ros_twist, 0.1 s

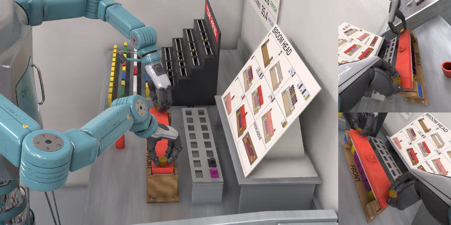R 510 -158 121, 0 0 -100, 89 46 0, 18, tips 15 30 124, 24 63 125, 6 62 125. L 509 129 123, 0 1 -100, -57 82 1, 17, tips 15 -31 124, 25 -63 125, 6 -62 125. Base. Camera 461 -1185 899, 5 85 -52, 100 -5 2

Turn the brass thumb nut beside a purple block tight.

right_twist: {linear: {x: 0.000, y: 0.000, z: 0.000}, angular: {x: 0.00, y: 0.03, z: -1.54}}
right_gripper: {position: 0.003}
right_thumb: {thumb_x: 0.000, thumb_y: 0.000, thumb_z: 0.000}
right_index: {index_x: 0.000, index_y: 0.000, index_z: 0.000}
right_middle: {middle_x: 0.000, middle_y: 0.000, middle_z: 0.000}
left_twist: {linear: {x: 0.000, y: 0.000, z: 0.000}, angular: {x: -0.03, y: 0.02, z: -1.47}}
left_gripper: {position: 0.002}
left_thumb: {thumb_x: 0.000, thumb_y: 0.000, thumb_z: 0.000}
left_index: {index_x: 0.000, index_y: 0.000, index_z: 0.000}
left_middle: {middle_x: 0.000, middle_y: 0.000, middle_z: 0.000}
cmd_vel: {linear: {x: 0.000, y: 0.000}, angular: {z: 0.00}}
